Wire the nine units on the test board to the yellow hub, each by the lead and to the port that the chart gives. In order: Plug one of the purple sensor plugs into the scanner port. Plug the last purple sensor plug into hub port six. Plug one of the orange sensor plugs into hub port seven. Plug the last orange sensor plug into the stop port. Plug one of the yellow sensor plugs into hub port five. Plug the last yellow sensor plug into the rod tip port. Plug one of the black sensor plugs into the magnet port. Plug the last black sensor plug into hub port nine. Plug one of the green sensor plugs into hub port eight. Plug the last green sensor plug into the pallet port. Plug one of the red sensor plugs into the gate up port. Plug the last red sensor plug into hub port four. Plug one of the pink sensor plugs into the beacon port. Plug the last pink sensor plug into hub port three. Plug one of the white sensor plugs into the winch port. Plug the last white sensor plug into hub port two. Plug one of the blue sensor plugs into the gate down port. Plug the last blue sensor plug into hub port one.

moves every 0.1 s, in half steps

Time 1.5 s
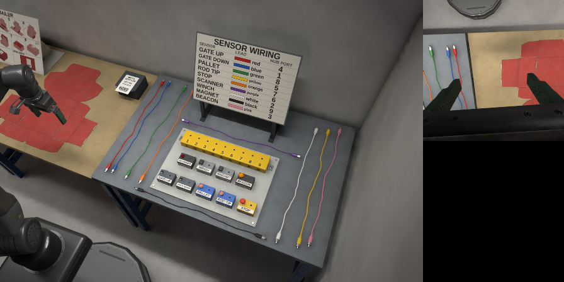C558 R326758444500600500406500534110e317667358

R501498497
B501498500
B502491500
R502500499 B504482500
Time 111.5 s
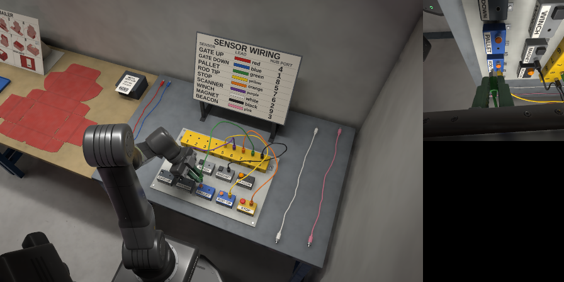C558 R472795392553582477537502593013e428670357

R532584500502504492500
R513564499
R502534499
R499512498
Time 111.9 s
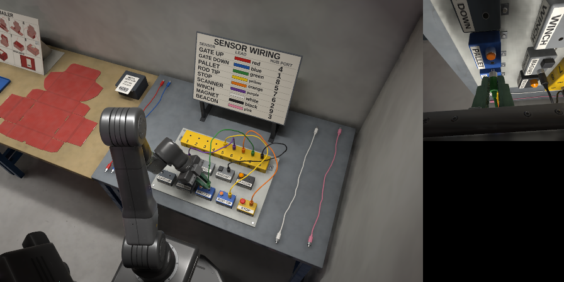C558 R476808392555580476539500592013e431678373

hold
hold
R502506499
R502514499
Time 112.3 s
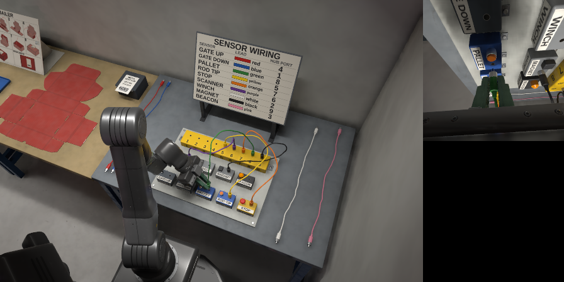C558 R476809392555580477539500592013e431678374

R500516500
R500516500
R499516498
R501518497
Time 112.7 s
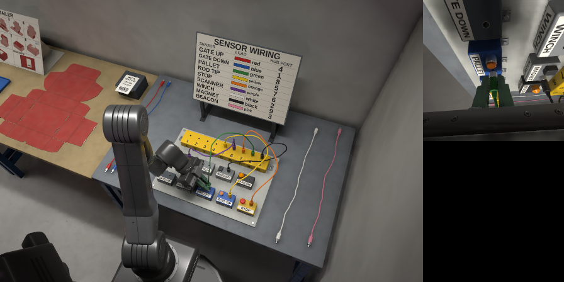C558 R476812392555580476539500592013e432680377

R502518499
R502518499
hold
R502508499
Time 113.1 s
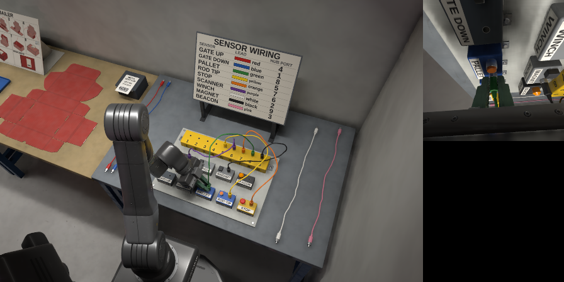C558 R476814392556579476539500592013e432681379

R502502499501500502500
R502498499
hold
hold
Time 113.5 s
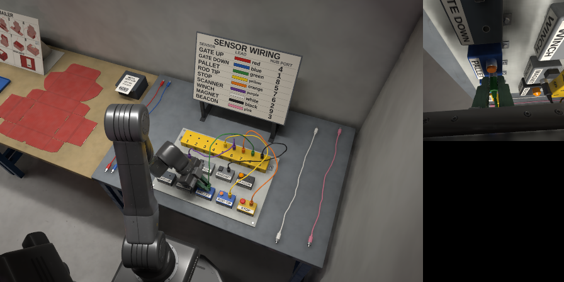C558 R476814392555580477539500592013e432681379

R502498499500500500510
hold
hold
hold
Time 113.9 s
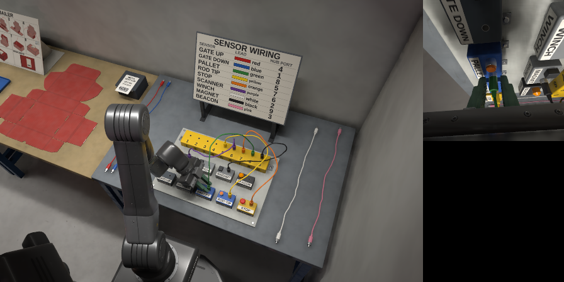C558 R476814392555580477539500592023e432681379

R497494499
R480472504
R460444511
R438418516
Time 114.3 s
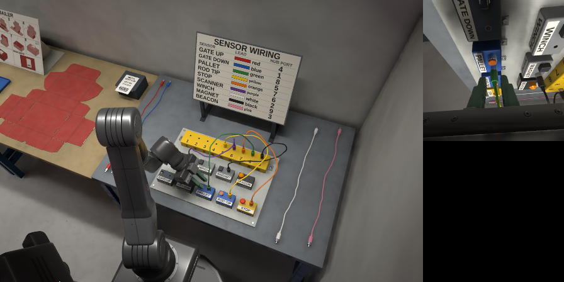C558 R471806394555580477539500592023e429677373

R423404522497494499500
R416408538485470502500
R417422557471444505500
R430448576458422503500
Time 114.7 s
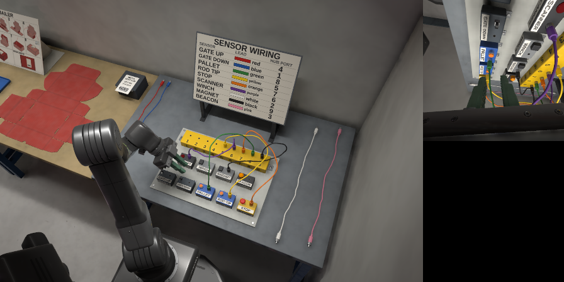C558 R453788404560578482511514598023e420671357

R445470586450410500503
R453486597444406499500
R457494604443406497500
R458500615444408494500
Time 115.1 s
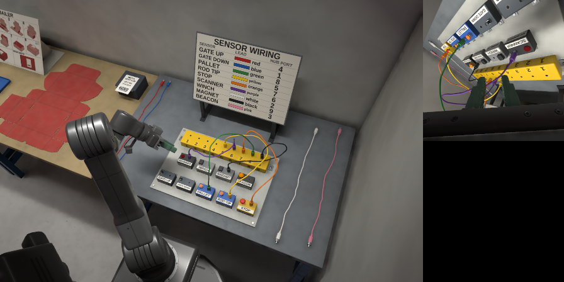C558 R443785425569573496450550571026e413674364

R458502622444410490500
R459506628443412488500
R461510632445414487500
R464512632448418485500
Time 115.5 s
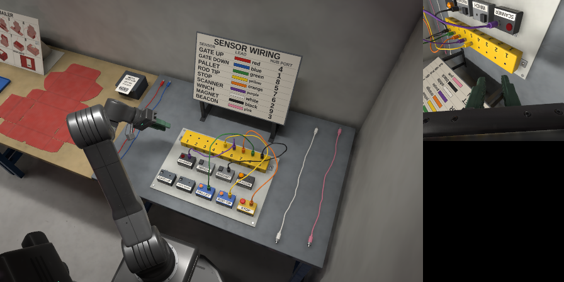C558 R435786449572569510431571513026e406683378

R465514634450420484503
R465518634452420483500
R466520633453420481500
R467520635453420478500
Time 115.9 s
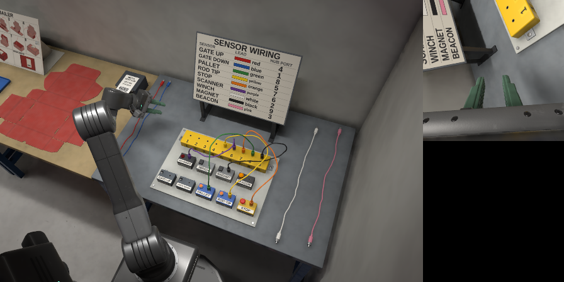C558 R426790481569566529457570443029e402695392

R469522634455416477500
R469526634457412471500
R470526631459408468500
R471528626462406464500
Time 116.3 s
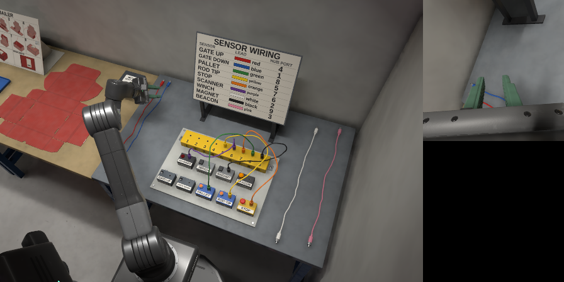C558 R419796510558565549518548414029e401709404

R475530619466406459500
R478536617472406454500
R480544616477408451500
R485552609485420456500
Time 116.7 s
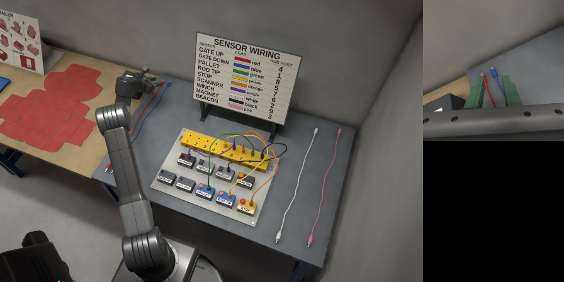C558 R414805535541560569580514441029e403724414

R488556598491438464500
R497552573497462479500
R505542545500482491500
R507522521
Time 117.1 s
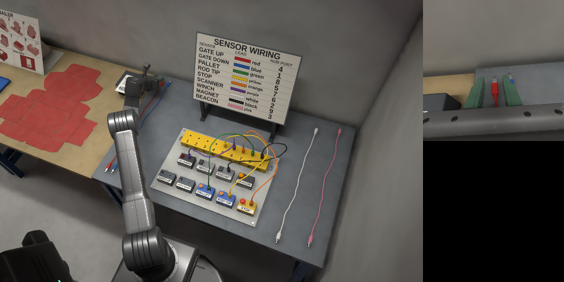C558 R413815549532558575592500462029e406742422

hold
hold
hold
R502512499
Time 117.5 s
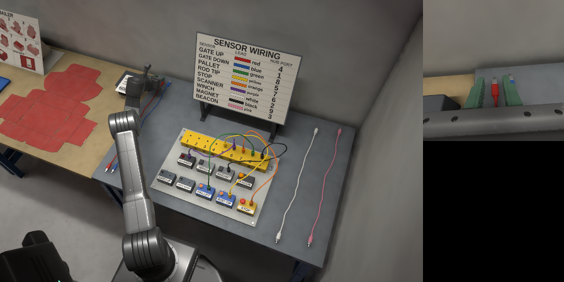C558 R413816549531557576592500462029e406744423

R503526501
R504536503
R502534503
R501526502
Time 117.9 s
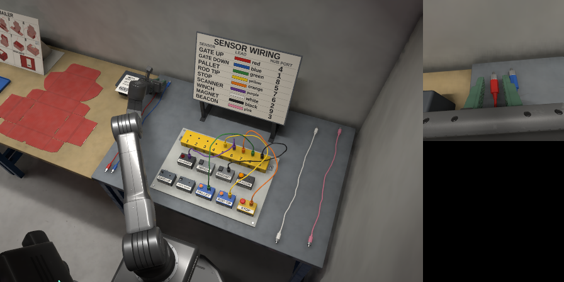C558 R413824550531558575592500462029e406750424

R501518497
hold
hold
hold
R502498499502500499471
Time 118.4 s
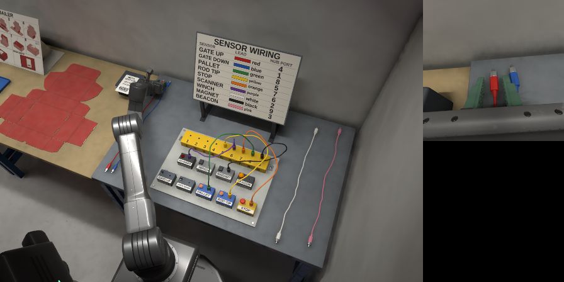C558 R413825550531558576592500462029e406752424

hold
R501498497500500500500
hold
hold
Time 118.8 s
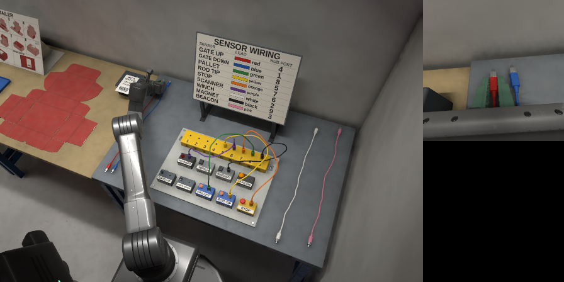C558 R413825550531557576592500462013e406752425

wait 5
R503496496
hold
hold
hold
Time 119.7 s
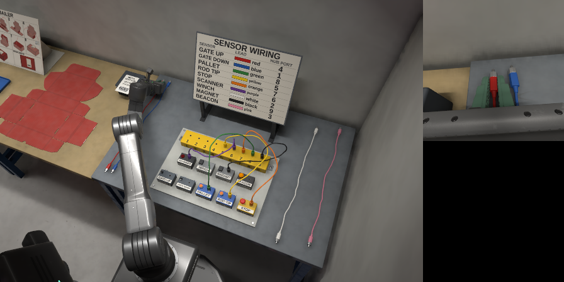C558 R414825550531557576592500462013e406752424

R505466488
R512430477
R530400458498504508500
R543394442494510517500
